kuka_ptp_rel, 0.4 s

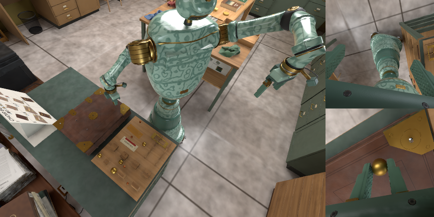R joints -56 -11 58 140 79 -113 -110, -24 -416 116, 1 0 -100, 97 24 1, 25. L joints 134 35 -113 91 161 -114 88, 445 195 507, 0 0 -100, 0 -100 0, 110. Torso joints 488. Base. Camera 638 -447 1008, -46 29 -84, 41 91 8

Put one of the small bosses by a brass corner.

R: PTP_REL {A1 -0.84, A2 -2.51, A3 14.82, A4 -12.38, A5 8.27, A6 2.58, A7 -20.38}
R: GRIP(0.4)
L: PTP_REL {A1 0.12, A2 0.15, A3 -0.02, A4 -0.15, A5 0.18, A6 -0.23, A7 -0.12}
SET_torso({t1 -1.4})
